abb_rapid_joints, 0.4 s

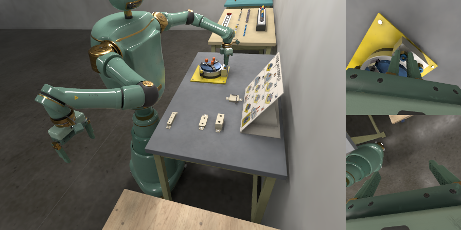R joints 83 17 78 118 39 139 -7, 162 -579 274, 0 0 -100, 0 -100 0, 110. L joints 52 80 -67 86 108 -84 66, 386 546 88, 0 0 -100, 59 -81 0, 16. Torso joints 419. Base. Camera 732 -873 805, -40 67 -63, 89 44 -10
T_ROB_R: MoveAbsJ [82.9,17.2,77.5,117.8,38.6,139.3,-7.0], vmax, fine, tool0;
T_ROB_R: g_MoveTo 110.0;
T_ROB_L: MoveAbsJ [51.8,79.7,-67.2,85.8,108.4,-84.0,65.7], vmax, fine, tool0;
T_ROB_L: g_MoveTo 15.7;
Set_torso [419.1];
Set_base [0.0,0.0,0.0];

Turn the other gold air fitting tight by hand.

T_ROB_R: MoveAbsJ [83.0,17.3,77.6,117.9,38.6,139.3,-7.1], vmax, fine, tool0;
T_ROB_L: MoveAbsJ [50.3,79.7,-65.5,85.9,108.5,-84.7,11.0], vmax, fine, tool0;
T_ROB_L: g_MoveTo 0.0;
